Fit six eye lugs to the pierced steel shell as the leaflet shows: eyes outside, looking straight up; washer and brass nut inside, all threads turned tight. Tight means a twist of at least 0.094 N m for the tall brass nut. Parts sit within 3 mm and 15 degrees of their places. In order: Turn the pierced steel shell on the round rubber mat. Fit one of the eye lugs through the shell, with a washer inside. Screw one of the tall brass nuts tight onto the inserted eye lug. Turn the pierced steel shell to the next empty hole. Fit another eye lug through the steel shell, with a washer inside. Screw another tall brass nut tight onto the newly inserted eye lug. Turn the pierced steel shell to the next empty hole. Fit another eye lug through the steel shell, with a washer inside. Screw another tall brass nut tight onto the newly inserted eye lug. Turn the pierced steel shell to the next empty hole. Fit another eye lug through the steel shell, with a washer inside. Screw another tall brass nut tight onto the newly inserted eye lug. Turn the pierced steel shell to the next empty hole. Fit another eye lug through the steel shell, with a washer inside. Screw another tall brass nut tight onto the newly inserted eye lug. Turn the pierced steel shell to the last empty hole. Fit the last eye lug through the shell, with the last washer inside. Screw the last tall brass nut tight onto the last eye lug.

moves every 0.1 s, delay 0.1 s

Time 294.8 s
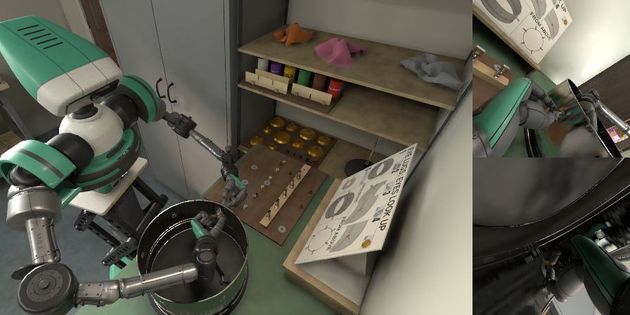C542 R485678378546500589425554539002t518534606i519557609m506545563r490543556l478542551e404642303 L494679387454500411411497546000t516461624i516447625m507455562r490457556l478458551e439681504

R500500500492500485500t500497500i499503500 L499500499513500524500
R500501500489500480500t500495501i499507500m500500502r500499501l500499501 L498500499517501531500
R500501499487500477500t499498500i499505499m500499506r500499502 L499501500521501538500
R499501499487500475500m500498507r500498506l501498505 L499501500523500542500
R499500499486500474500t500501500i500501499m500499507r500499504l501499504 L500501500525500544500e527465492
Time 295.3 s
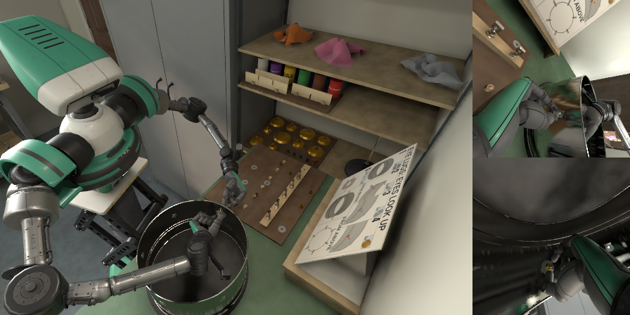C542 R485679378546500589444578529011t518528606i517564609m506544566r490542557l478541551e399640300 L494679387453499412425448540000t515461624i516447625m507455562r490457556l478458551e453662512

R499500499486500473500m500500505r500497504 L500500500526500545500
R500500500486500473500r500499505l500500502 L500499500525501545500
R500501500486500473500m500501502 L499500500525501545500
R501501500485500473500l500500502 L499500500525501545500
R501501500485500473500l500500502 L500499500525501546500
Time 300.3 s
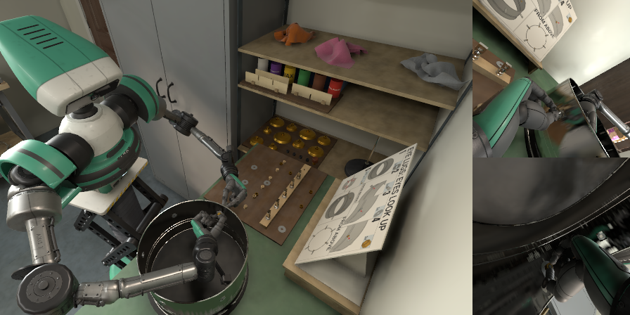C542 R486678378546499589427558538003t519533606i519558608m507545563r490543556l478542551e404643303 L494679387454500411412490546000t515461624i516447625m507455562r490457556l478458551e440679505

R499500500489500481500t500497501i500503500 L498500499517501532500
R499500500487500477500t500495501i500506500m500499502r500499501l500499501 L498501499521500538500
R499500499487500476500t499497500i499505499m500499505r500499502l500500503 L499501500523500540500
R499501499487500475500t499499500m500498507r500498506l500499503 L499501500524500542500t504487495
R500500499486500474500t499501500m500499507r500499504l501497504 L499500500525501544500
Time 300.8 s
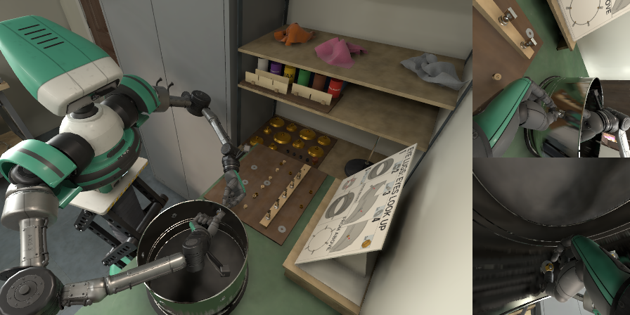C542 R485679378545500589455586523011t518528606i518565608m507544566r490542558l478541553e398640299 L494679387454499411438429533000t514461624i517447625m507455562r490457556l478458551e457656512

R500500500486500473500m500500506l501498505 L499500500525501545500
R500500500486500473500r500498503l500500503 L500500500525501545500
R500501500485500473500r500498503l500501503 L500499500525501546500e521490465
R500501500485500473500r500499503l500500502 L500499500525501546500
R500501500486500473500m500500501e489494496 L500498500524501545500
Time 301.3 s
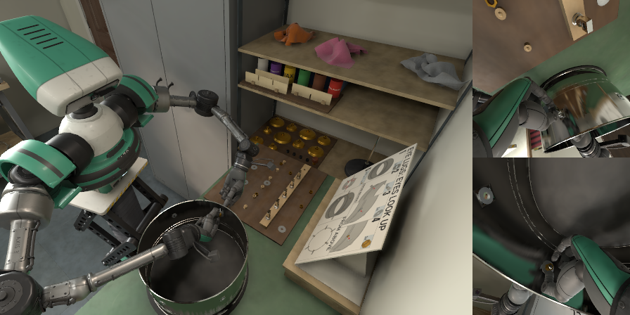C542 R486679378545500589502600499010t517529606i518565607m507544573r490539564l478540558e390638296 L493679387455500411513401494000t515461624i517446625m507455562r490457556l478458551e468648499

R500501500486500473500r500501501 L500499500524501545500
R500500500487500475500r500501501 L500499500522501543500
R500501500488500477500r500501501 L500499500520500539500
R500500501491500482500 L500499500515500531500
R500500501493501487500 L500499500511500522500
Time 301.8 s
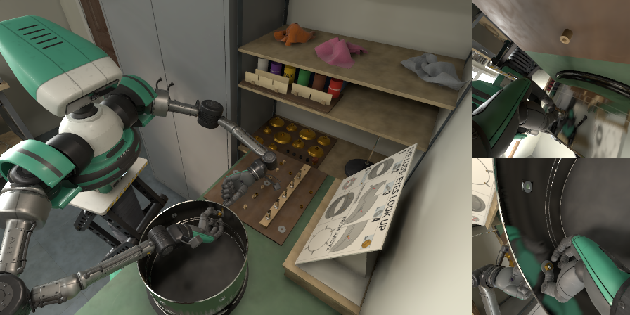C542 R486680378545500589545586478010t517529606i518565607m507543574r490540566l478539559e385637295 L493679387455501411574445462000t515461624i517446625m507455562r490457556l478458551e474648478

R500500500496501493500 L499500500506500512500
Lt504487495
hold
L500499500
hold
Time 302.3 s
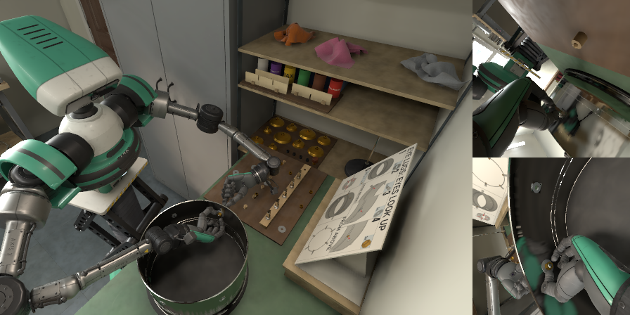C542 R486680378546500589552581473010t517529606i518565607m507543574r490540566l478539559e384640295 L493679387454500411581460458000t516461624i517446625m507455562r490457556l478458551e473649472

hold
hold
Rt500505500i500495500 L500500500499500499500
R500500500499500499500 L500500500498500498500
L500500500498500498500
R501499500500500500500i501495500 L500499500499500497500
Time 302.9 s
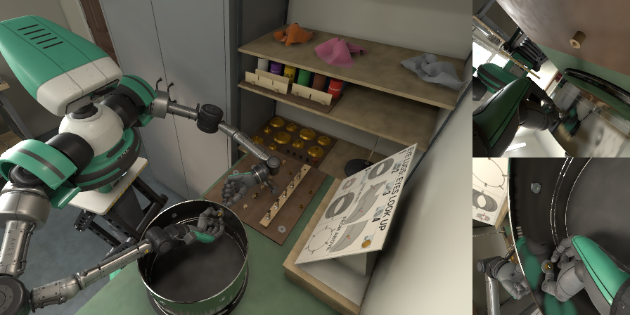C542 R486680378546500589553581473005t517532607i518562608m507543574r490540566l478539559e384640295 L493679387454500411581458459000t516461624i517446625m507455562r490457556l478458551e473650472

R501499500501500501500t500498500 L500500500499500497500
R500500500501500502500t500496500i500495500 L500500500498500496500
R500500500503500505500t500500499i500499499 L500500500496500493500
R500499500504500508500t501504498i501497498m500500498r500500498l501500499 L500499500493500487500e501494515
R500499500507500513500t501508497i501495497m500500497r500500497l501500497 L500500500489500479500
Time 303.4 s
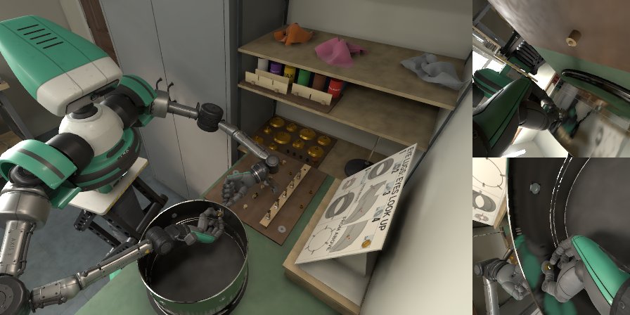C542 R486680378546500589550583475004t517531606i518557608m507543574r490540566l478539559e384639295 L493679387454500411577450460000t516461624i517446625m507455562r490457556l478458551e474649474

R499499501509500517500t501507497i501494497m500500497e508488500 L500499500485500472500
R500499501511500521500t501508497i501492496m500500497r500500497l501500497 L500500500482500466500
R500499501511500523500m500500497r500500497 L500500500480500463500
R500499501512499524500m500500497l500500498 L500500500479500462500
R500499501513499524500m500500497r500500497l500500498 L500499500479500462500e487501536
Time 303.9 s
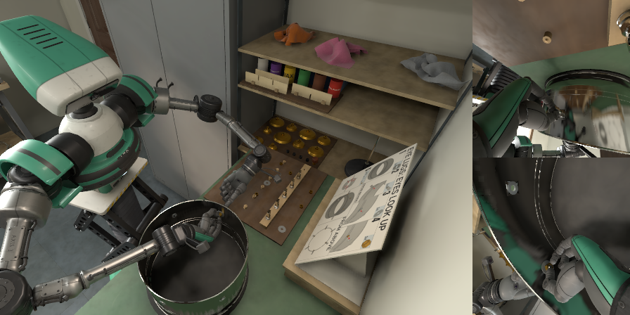C542 R486680378546500589521597489002t518534606i518557608m507544570r491540561l479539556e388635295 L493679387454500411540411479000t517461624i517446625m507455562r490457556l478458551e472647489

R500499501513500524500m500500497l500500498 L500499500479499462500
R500499501513500524500 L500499499479499462500t501488496i502512495
R501499501513500524500m500500497r499501498l500501498 L500499499479499462500
R501499501513500524500 L500499499479500462500
R501499501512500524500 L500499499479500462500e483512519
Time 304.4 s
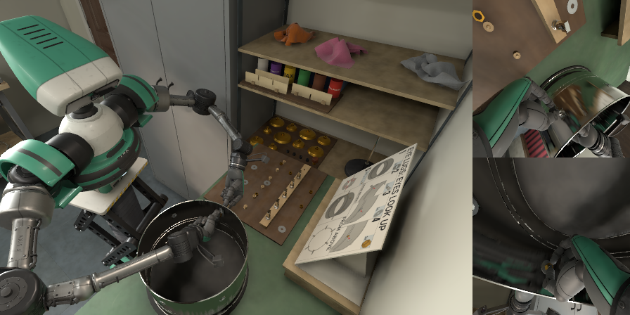C542 R486679378546500589478597511001t518534606i518558608m507544565r490540558l479540553e393637297 L494679387454500411472405515000t517461624i517447625m507455562r490457556l478458551e464650506

R501500501512500524500i502491495m500501498r500501499l500501499 L500499499478499462500
R501500501513500524500e515503507 L500498499478499462500
R500500501513500524500 L500498498478499462500
R500500501511499522500t500506498r500501499l500501499 L500498498480499465500
R500500502510499520500 L500498499482499469500
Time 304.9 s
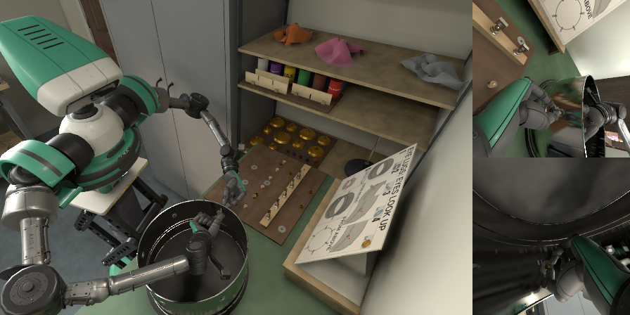C542 R486678378546500589441575531002t518534606i519558608m507545562r490542557l478541551e400639300 L494679387453501412421456541000t517461624i516446625m507455562r490457556l478458551e453661512

R500500502508500516500 L501498499485499475500
R499501502506500512500 L501498500488500482500
L500498500493500491500
hold
R499501502500500501500 Lt499487495
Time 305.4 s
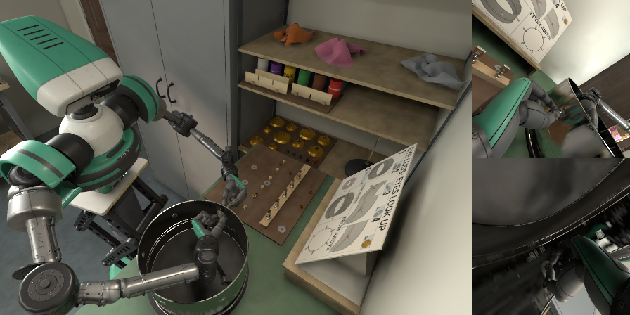C542 R486678378546500589425554539002t517534606i519557608m507545562r490542556l478542551e405642303 L494680387454501411411499546000t517461624i516446625m507455562r490457556l478458551e439681505

hold
Rt500505498i501493496r500501500
Rt500502499i500498499r500501500 L500498500500500501500
R499501502499499498500t500499500i500501500r500499500 L500498500501500504500
R499501501497499495500t500498500r500499500 L499498500504500508500
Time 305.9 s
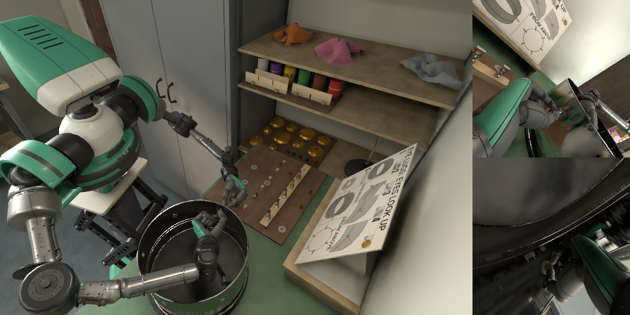C542 R486678378546500589425553539002t517534606i519557608m507545562r490543556l478542551e405642303 L494679387454500411411499546000t517461624i516446625m507455562r490457556l478458551e439681504

R499501501495500492500t500497500i500503500 L499498500507501514500
R499501501493500487500t500497501i500503500 L498498499512501522500
R499501500491500483500t500495501i499507500m500500502r500500501l500499501 L498499499516501530500e539445517
R499500500489500480500i499505500m500499506r500500504l501497503 L498500500520501535500
R499500499488500478500t500498500m500499508r500499504l500499504 L499501501522501539500
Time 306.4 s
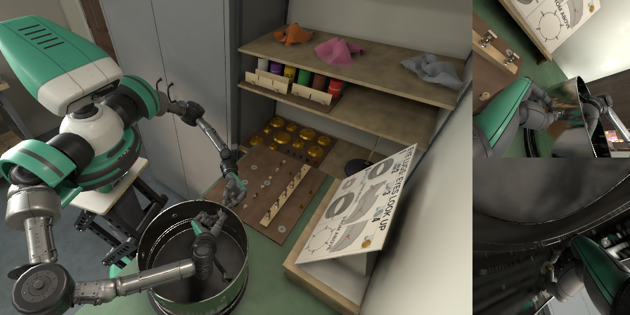C542 R486678378545500589436569533009t517529607i519562608m507545563r490542556l478542551e402640301 L494679387454499411417464543000t514461624i516446625m507455562r490457556l478458551e451665511

R499500499488500477500t500501499m499499507r500499507l500499503 L499501501524500541500
R499500499488500476500m499500505l501499505 L499501500524500542500
R499500500487500476500m500500504r500499504l501499504 L500500500524500542500
R499500501487500476500t500501500r500500502l501500504 L500499501523501543500
R500501500487500476500r500500502l500500502 L500499501523501543500t504488496
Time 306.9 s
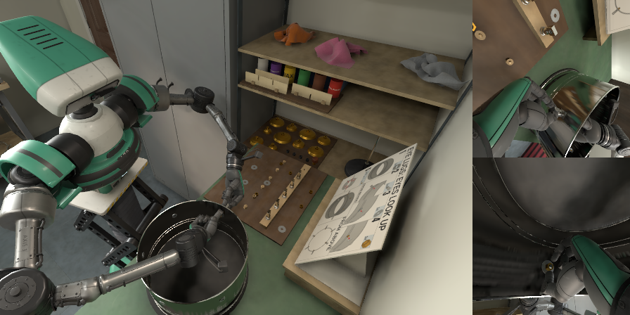C542 R486679378545500589471594515011t517528606i518565608m506543573r490540564l479539557e395638298 L493679387455500411467407517000t514461624i517447625m507455562r490457556l478458551e464649507

R500501500487500477500 L500499500523501542500
R500501500488500477500 L500499501523501542500e517494462
R500500501488500476500 L500499501523501543500
R500501500487500476500 L500499501523500543500
R500501501487501477500 L500500501522500542500
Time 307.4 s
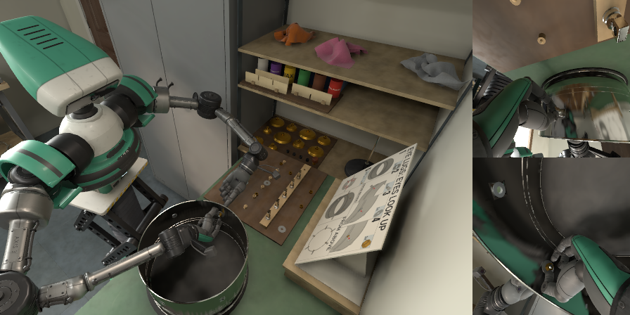C542 R486679378545500589514599493010t517529606i518565608m507543574r490540566l479539559e389637295 L493679387454500411542412478000t515461624i517447625m507455562r490457556l478458551e472646489

R500500501489501478500e494496498 L500500501520501539500
R500500501490500480500 L500500501518501535500
R500500500492500485500 L500499501514500527500
R500500500494500490500 L500500501510500519500
R500499500497500494500 L500500501505500510500
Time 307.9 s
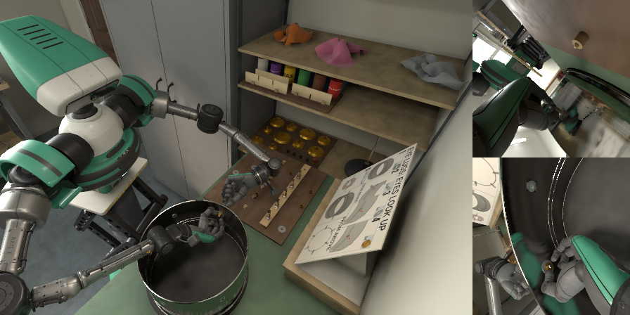C542 R486680378545500589548584476010t517529606i518565608m507543574r490540566l479539559e385637295 L493679387454500411584467457000t515461624i517447625m507455562r490457556l478458551e474649469

hold
R500500500
L500499501500500500500
hold
hold
